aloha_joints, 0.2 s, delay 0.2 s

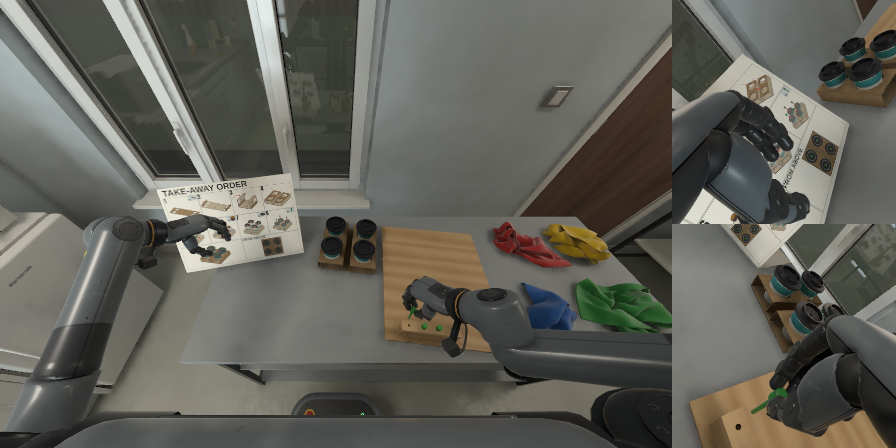R joints 47 101 -106 144 -14 -28 86, 342 -199 154, 0 1 -100, 86 51 0, 5, tips 17 36 124, 25 59 125, 6 56 125, -13 42 57. L joints -5 38 14 114 73 -72 -32, 508 341 204, 13 -21 -97, -77 60 -23, 44, tips 17 -17 124, 26 -77 124, 6 -77 124, -15 -77 121. Torso joints 811. Base. Head 0 49. Camera 128 0 723, 66 0 -75, 0 -100 0
[-0.090, 0.657, 0.237, 1.994, 1.266, -1.252, -0.559, 0.46, 0.017, -0.017, 0.124, 0.026, -0.077, 0.124, 0.006, -0.077, 0.124, -0.015, -0.077, 0.121, 0.817, 1.759, -1.851, 2.511, -0.245, -0.494, 1.506, 0.05, 0.017, 0.036, 0.124, 0.025, 0.059, 0.125, 0.006, 0.056, 0.125, -0.013, 0.042, 0.057, 0.811, 0.000, 0.000, 0.000, 0.001, 0.849]

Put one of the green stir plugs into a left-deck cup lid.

[-0.091, 0.656, 0.237, 1.994, 1.266, -1.252, -0.560, 0.46, 0.017, -0.017, 0.124, 0.027, -0.077, 0.124, 0.006, -0.077, 0.124, -0.015, -0.077, 0.121, 1.301, 1.722, -2.273, 2.513, -0.190, -0.502, 1.543, 0.00, 0.018, 0.046, 0.120, 0.025, 0.053, 0.123, 0.006, 0.051, 0.123, -0.013, 0.041, 0.057, 0.811, 0.000, 0.000, 0.000, -0.001, 0.850]
